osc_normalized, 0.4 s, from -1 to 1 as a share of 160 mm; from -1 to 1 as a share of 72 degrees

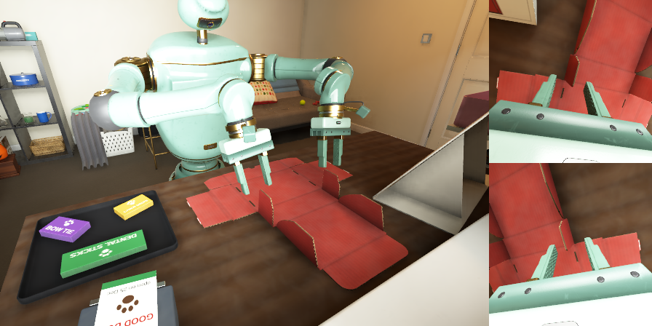R 649 -74 92, 29 13 -95, -5 -99 -15, 50. L 646 166 92, 30 -14 -94, 4 -99 16, 50. Base. Camera 1082 -344 404, -78 43 -45, 48 88 0

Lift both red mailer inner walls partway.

[-0.316, -0.357, -0.091, -0.041, -0.004, -0.009, 0.10, -0.320, 0.350, -0.100, 0.043, -0.005, 0.016, 0.10, 0.000, 0.000, 0.000]
